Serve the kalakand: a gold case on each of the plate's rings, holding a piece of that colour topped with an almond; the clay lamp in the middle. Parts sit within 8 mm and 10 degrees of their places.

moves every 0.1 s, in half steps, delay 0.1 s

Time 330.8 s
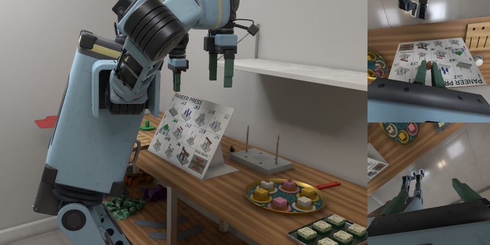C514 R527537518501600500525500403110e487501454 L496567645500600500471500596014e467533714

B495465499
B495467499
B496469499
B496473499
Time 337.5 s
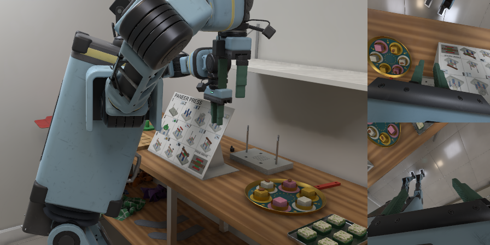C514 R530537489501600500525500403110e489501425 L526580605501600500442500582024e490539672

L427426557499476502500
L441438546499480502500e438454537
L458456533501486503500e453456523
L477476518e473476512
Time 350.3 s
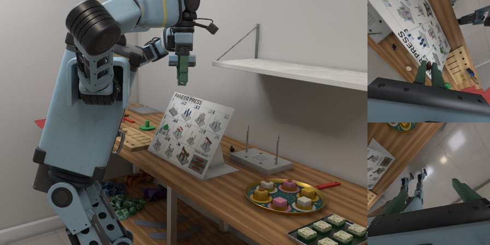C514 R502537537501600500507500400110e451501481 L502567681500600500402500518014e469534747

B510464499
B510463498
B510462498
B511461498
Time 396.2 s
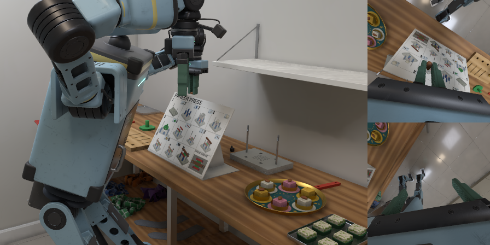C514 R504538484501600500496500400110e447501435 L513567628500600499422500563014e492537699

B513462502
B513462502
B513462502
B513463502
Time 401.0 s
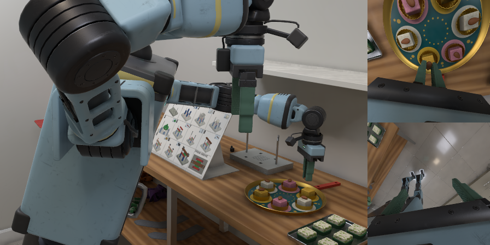C514 R527537418501600500498500400110e471501368 L611631574499600500490500600014e539565598

L504504499
L501500498501500498500
L500500500
L500502500
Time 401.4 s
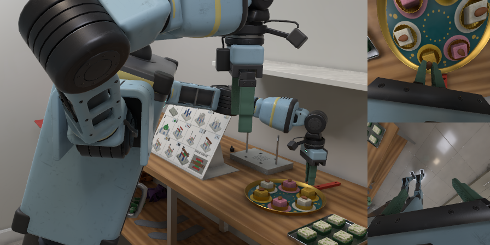C514 R527537418501600500498500400110e471501368 L612633574500600500492500600014e539565598

L499510502
L497520503500502500500
L497524501
L500522500
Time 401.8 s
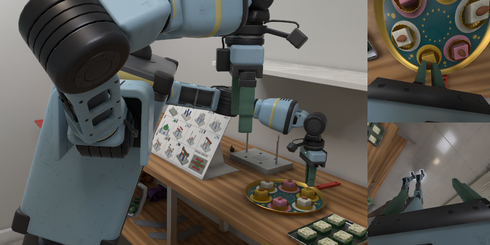C514 R527537418501600500498500400110e471501368 L611636574500600500492500600014e539567598

hold
L500502500
hold
hold
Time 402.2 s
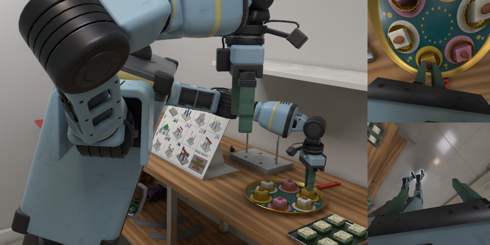C514 R527537418501600500498500400110e471501368 L611638574500600500492500600014e539568597

L500500500500500500510
hold
hold
hold
L500492500
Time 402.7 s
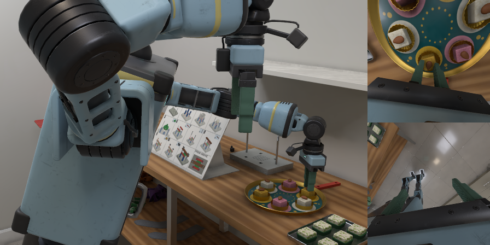C514 R527537418501600500498500400110e471501368 L611638574500600500492500600024e539568597

L499478502
L487456500500496500500
L466432495500486500500e480466550
L441420494500476500500e468460567
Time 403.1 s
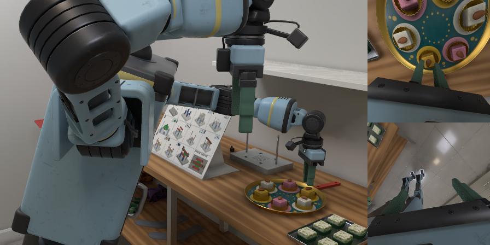C514 R527538418501600500498500400110e471501368 L608628574500600500488500599024e537563603

L421420491500470500500
L409422490500466500500
L403426488499462502500
L403428488499462502500
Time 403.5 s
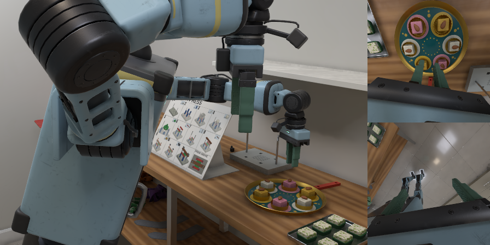C514 R527537418501600500498500400110e471501368 L587609571501600500460500592024e528557618

L403426488499462502500
L405428489499462502500e463468537
L405428489501462503500
L403428488501462503500
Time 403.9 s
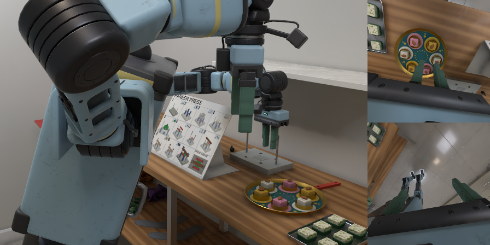C514 R527537418501600500498500400110e471501368 L569595568501600500438501579024e519550627

L403430488499462502500
L405430489499462502500
L405428489499462502500
L409430488499464502500e482462509
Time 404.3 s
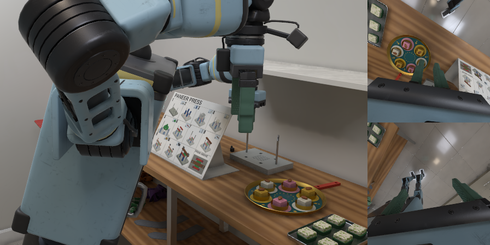C514 R527537418501600500498500400110e471501368 L546577565501600500417501555024e513544631

L414436487499466502500e486462506
L430448490499472502500e488468505
L454464494499482502500
L476482496499490502500
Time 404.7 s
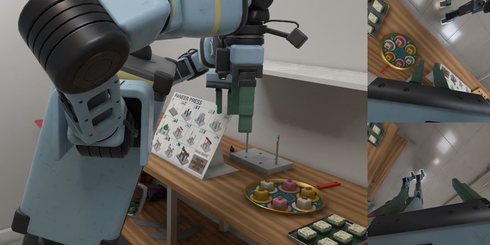C514 R527537418501600500498500400110e471501368 L533568563501600500409501540024e510538633

L490492499
hold
hold
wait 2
B500503501
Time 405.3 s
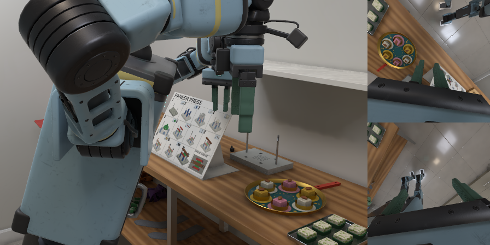C514 R527537418501600500498500400110e471501368 L532566563501600500408501539024e510537633

B500506503
B500509504
B501511505
B501514506
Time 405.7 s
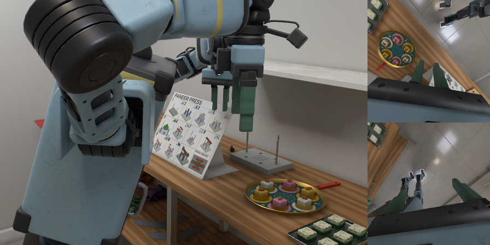C514 R528537423501600500499500400110e472501371 L531566567501600500407501538024e509537637

B501517507
B500520509
B500522510
L499500502 B501524511
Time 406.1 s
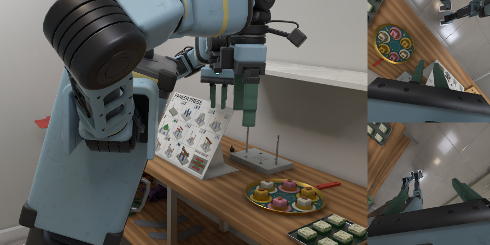C514 R530538431501600500502500400110e476501380 L530566576501600500407500536024e505537647

B501526512
B501529513
B501531513
B501532514
